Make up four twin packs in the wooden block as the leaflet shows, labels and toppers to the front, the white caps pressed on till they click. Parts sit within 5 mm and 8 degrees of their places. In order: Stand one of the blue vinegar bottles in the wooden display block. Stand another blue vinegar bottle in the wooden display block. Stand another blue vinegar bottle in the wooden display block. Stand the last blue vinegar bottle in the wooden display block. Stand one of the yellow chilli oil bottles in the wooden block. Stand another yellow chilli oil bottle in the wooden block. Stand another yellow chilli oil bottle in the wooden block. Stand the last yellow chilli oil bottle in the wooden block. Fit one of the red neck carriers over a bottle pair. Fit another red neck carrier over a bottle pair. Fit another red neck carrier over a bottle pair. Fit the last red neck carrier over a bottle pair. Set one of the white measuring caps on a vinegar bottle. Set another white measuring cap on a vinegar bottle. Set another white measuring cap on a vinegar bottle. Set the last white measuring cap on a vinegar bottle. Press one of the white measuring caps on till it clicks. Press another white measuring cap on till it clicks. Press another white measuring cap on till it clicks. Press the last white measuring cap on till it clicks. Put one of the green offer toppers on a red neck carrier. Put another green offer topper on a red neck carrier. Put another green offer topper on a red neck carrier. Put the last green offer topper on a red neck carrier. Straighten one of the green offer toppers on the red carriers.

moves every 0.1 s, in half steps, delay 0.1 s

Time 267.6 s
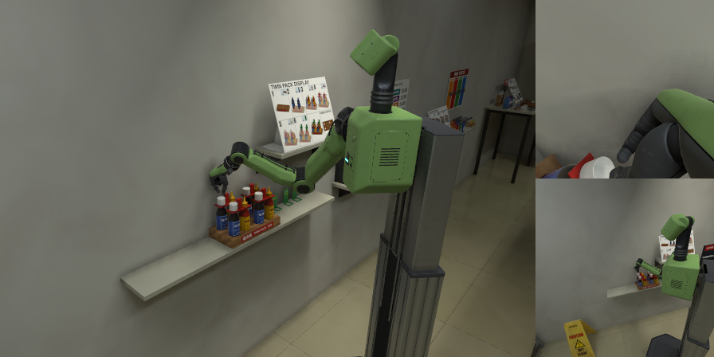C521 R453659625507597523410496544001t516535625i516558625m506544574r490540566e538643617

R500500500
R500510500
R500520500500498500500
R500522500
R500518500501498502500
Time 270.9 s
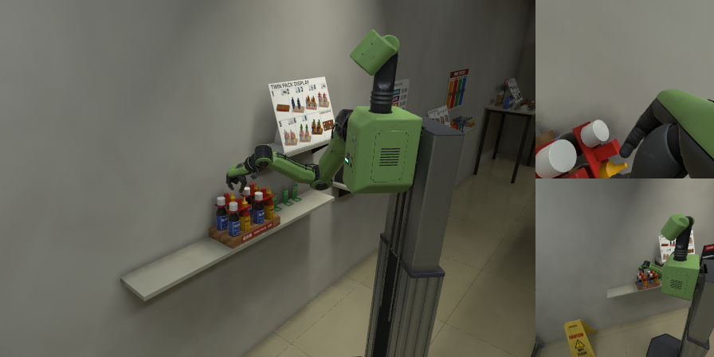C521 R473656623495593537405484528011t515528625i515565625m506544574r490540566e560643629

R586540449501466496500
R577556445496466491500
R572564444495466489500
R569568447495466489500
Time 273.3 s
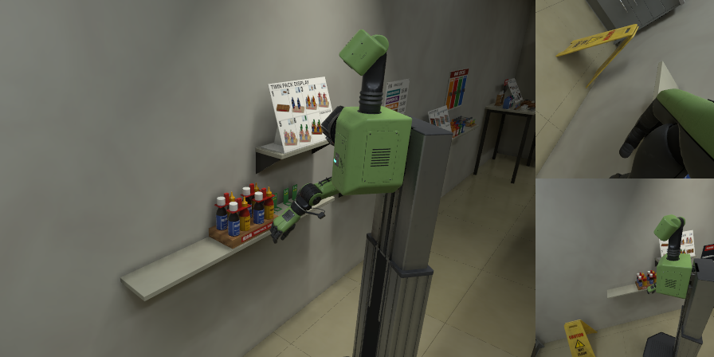C521 R510695587476591534425505434011t515528625i515565625m506544574r490540566e598631624

B561504567
B556503562
B546502552
B533501538
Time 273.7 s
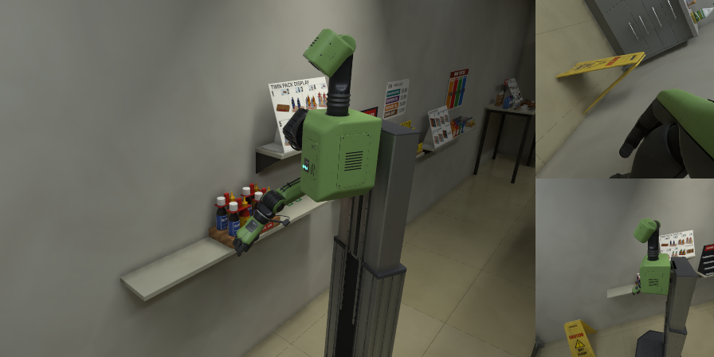C521 R476695563471591529440506421011t515528625i515565625m506544574r490540566e556631618

B519501522
R508498503 B506500505
B501500493
B501500485
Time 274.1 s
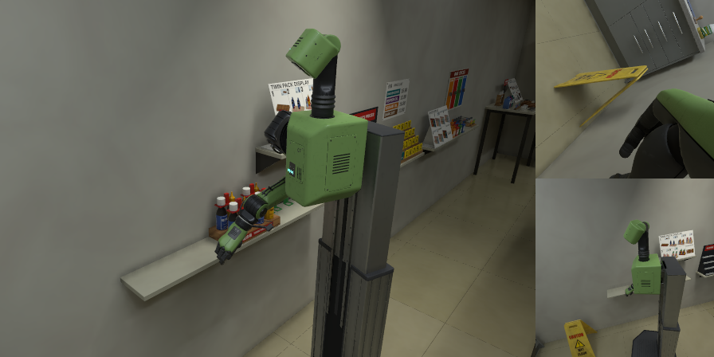C521 R465695553469591527445506416011t515528625i515565625m506544574r490540566e541631613

B504500477
R496502500 B506500469
B508500462
B510500455
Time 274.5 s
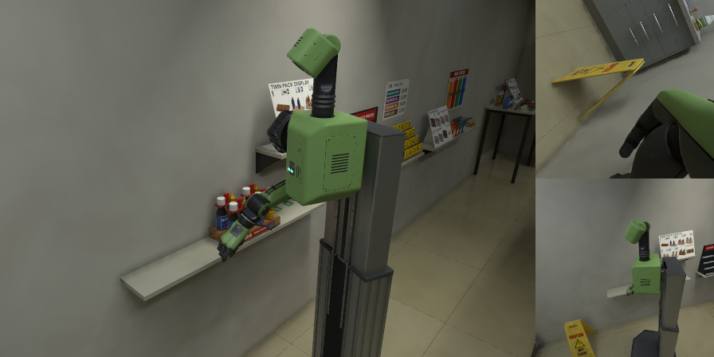C521 R466695558470591528441505420011t515528625i515565625m506544574r490540566e545631613

B511500448
R500500500500500500500 B512500442
B512500436
B513500431
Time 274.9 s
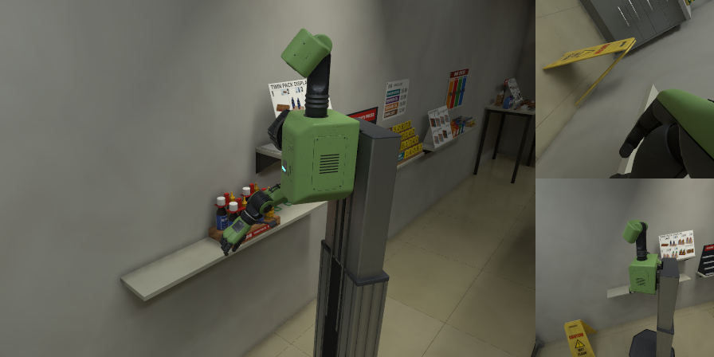C521 R468695568475591532430505429011t515528625i515565625m506544574r490540566e554631612

B515499426
B516499421
B516499418
B516499415
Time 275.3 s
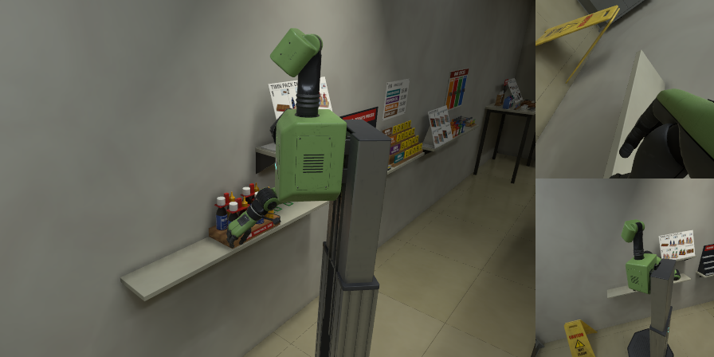C521 R474695582482591537416505445011t515528625i515565625m506544574r490540566e566631607

B517499413
B518499411
B518499411
B518499411
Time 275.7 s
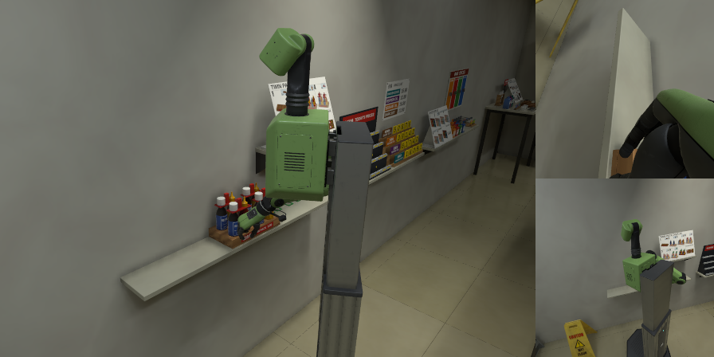C521 R484695596491591540406505467011t515528625i515565625m506544574r490540566e580631598

B517499412
B517499413
B516499415
B516499418
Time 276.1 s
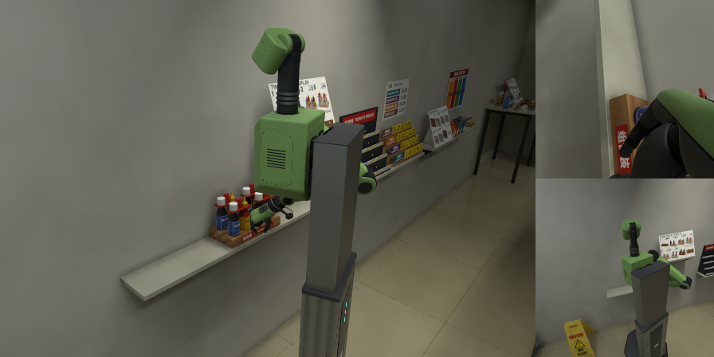C521 R497695608502591541400505492011t515528625i515565625m506544574r490540566e590631586

B515499423
B515499428
B514499432
B513499438
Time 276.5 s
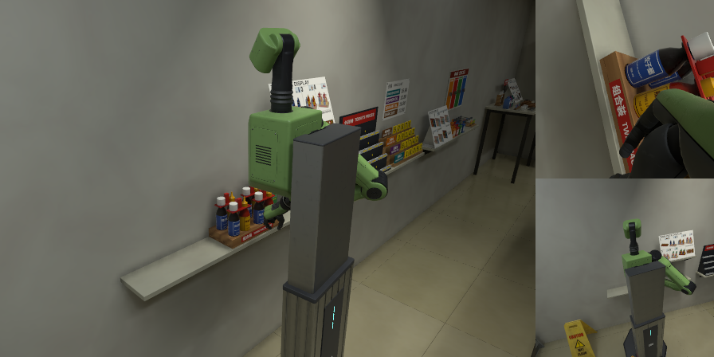C521 R511695615511591540401505514011t515528625i515565625m506544574r490540566e597631573

B511499444
B510499452
B508499459
B507499467
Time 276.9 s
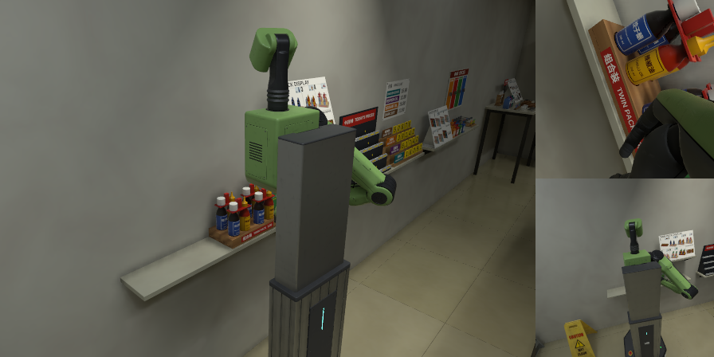C521 R523695619517591537405505530011t515528625i515565625m506544574r490540566e600631562

B505500474
B504500482
R498498499 B502500490
hold
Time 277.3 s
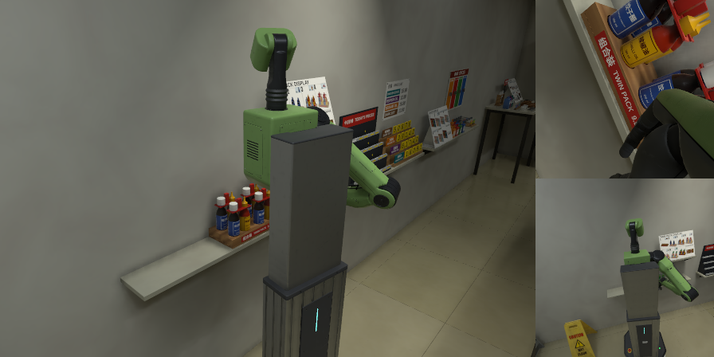C521 R528695620520591536408505538011t515528625i515565625m506544574r490540566e601631557

hold
hold
R499502523503500503500 B500500500
R497506549507502504500
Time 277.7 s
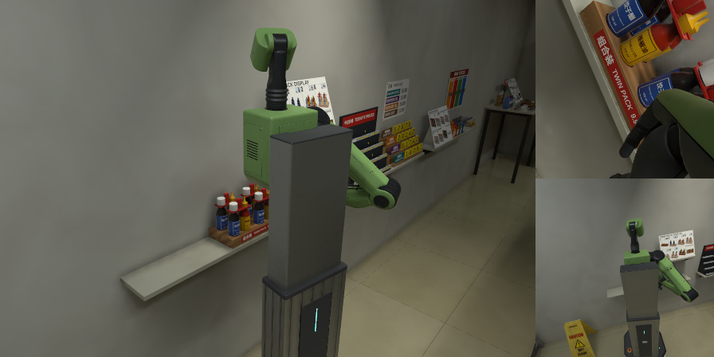C521 R528695620520591536408505539011t515528625i515565625m506544574r490540566e601631557

R495508576510502507500
R492508592513504511500
R492508600514504515500
R493508603514506517500
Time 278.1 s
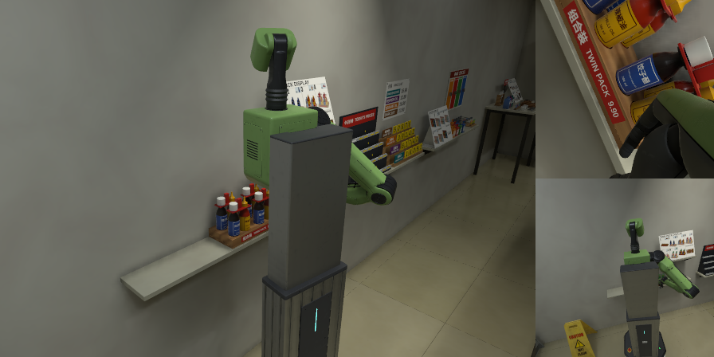C521 R527697637515589542409496541011t515528625i515565625m506544574r490540566e602632568

R492506605513506519500
R491504604513508519500
R491500604514508523500
R491498604513506525500
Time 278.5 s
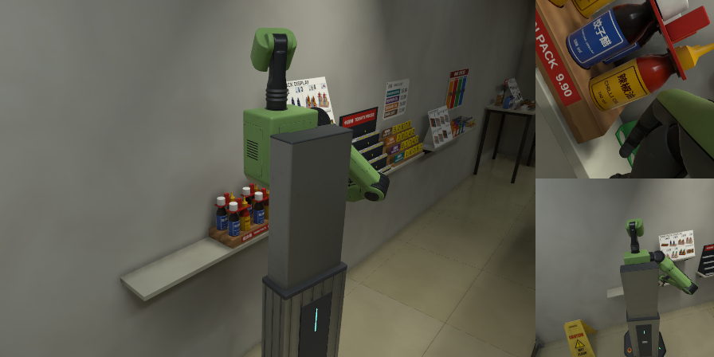C521 R526698658506587550413480544011t515528625i515565625m506544574r490540566e599634580

R492492605514506528500
R494486605514506529500
R499480604514506529500
R504478602512506529500
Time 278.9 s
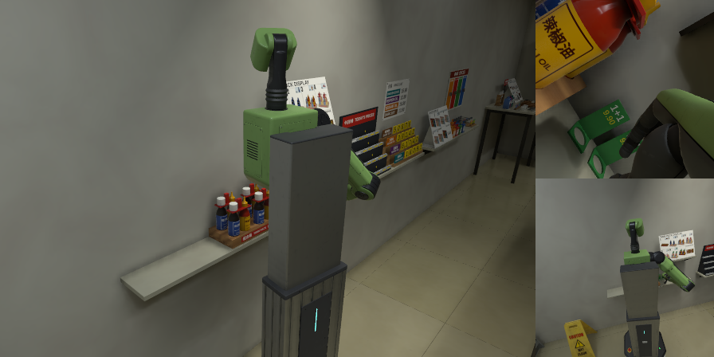C521 R524695680490581558421459545011t515528625i515565625m506544574r490540566e593638590

R508476601511508531500
R513478600509510530500
R516488589506512527500
R517498574502514521500
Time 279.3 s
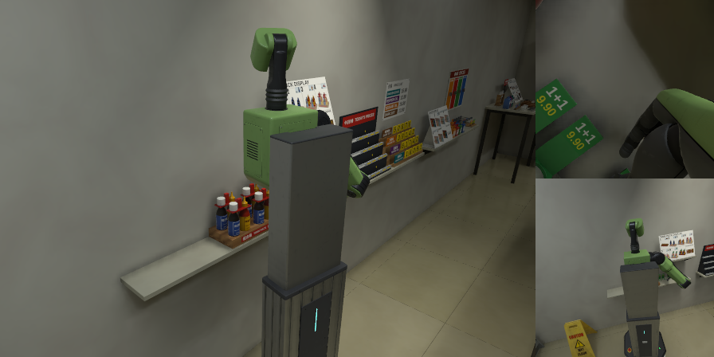C521 R526690701477573564435440545011t515528625i515565625m506544574r490540566e586640600

R512506554499514516500
R509508538498512512500
R504506520
R501502509499504502500
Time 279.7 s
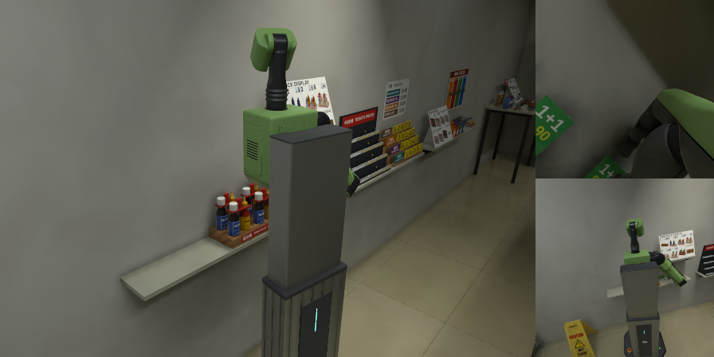C521 R529691712474571566446433551011t515528625i515565625m506544574r490540566e578642607

hold
R500500500
R499502497
R498510499
R500518500503500499500
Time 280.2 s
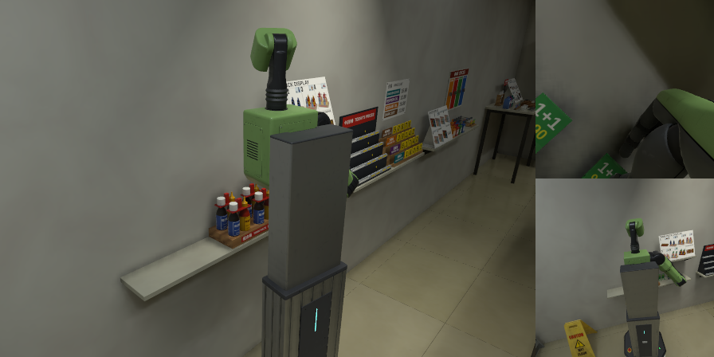C521 R529691712475571566447433552011t515528625i515565625m506544574r490540566e577643607

R500522500503502499500
R498522499503502499500
R498520499
R500518500
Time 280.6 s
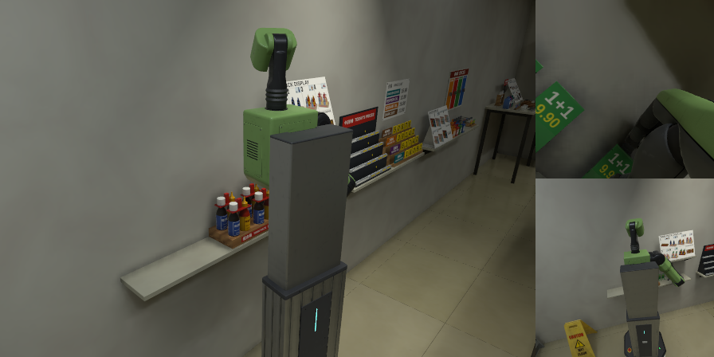C521 R528695712476570567447433551011t515528625i515565625m506544574r490540566e574645607

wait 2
R500500500
hold
R503500499t500507499i500497500
R511494491497498497500i500496500
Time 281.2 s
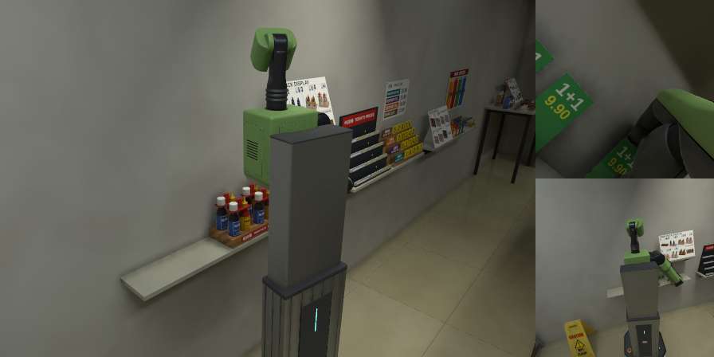C521 R528698712476570567447432551011t515528625i515565625m506544574r490540566e572645608

R522488482494496494500t500507500
R529484475492496493500t500504500i500496500
R527484475492496493500t500503500i500496500
R519488481493496496500t500504500i500496500
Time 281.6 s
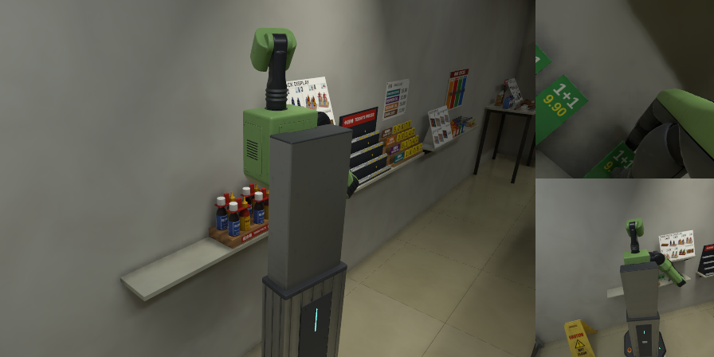C521 R532696709477573564444436553002t515535624i515561625m506544574r490540566e579643605

R512494487495498496500t500504500i500496500
Rt500504500i500496500
Rt500505500i500495500
Rt500502499i500497499
